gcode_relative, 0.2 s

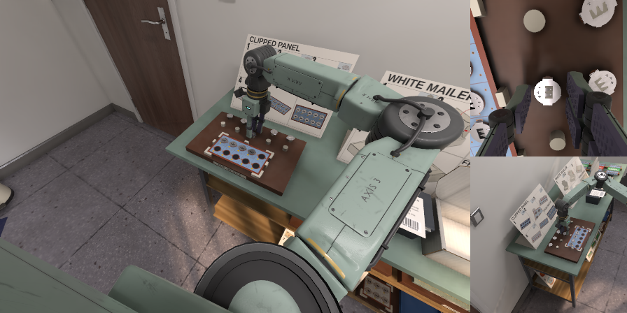R 731 145 58, 0 0 -100, 94 -34 0, 34. Base. Camera 228 27 517, 60 23 -77, 35 -94 0

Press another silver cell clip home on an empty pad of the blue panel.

G91 G1 X0.2 Y0.1 Z-2.7
